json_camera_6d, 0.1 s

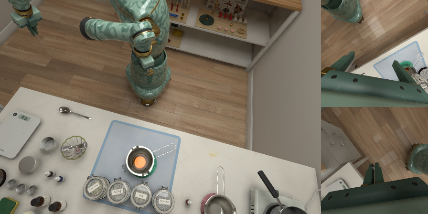R -653 -386 885, -30 37 88, 60 -64 48, 5. L -79 -162 782, -8 44 90, 49 80 -35, 110. Base. Camera 913, 9 -44 -89
{"right": {"position": [-0.653, -0.386, 0.885], "rotation": [-0.742, -0.669, 0.034, 0.601, -0.641, 0.477], "gripper": 0.005}, "left": {"position": [-0.079, -0.162, 0.782], "rotation": [0.869, -0.409, 0.278, 0.488, 0.800, -0.348], "gripper": 0.110}, "base": [0.000, 0.000, 0.000]}

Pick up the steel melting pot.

{"right": {"position": [-0.653, -0.386, 0.885], "rotation": [-0.742, -0.669, 0.034, 0.601, -0.641, 0.477], "gripper": 0.000}, "left": {"position": [-0.075, -0.151, 0.782], "rotation": [0.914, -0.345, 0.212, 0.403, 0.832, -0.381], "gripper": 0.110}, "base": [0.000, 0.000, 0.000]}
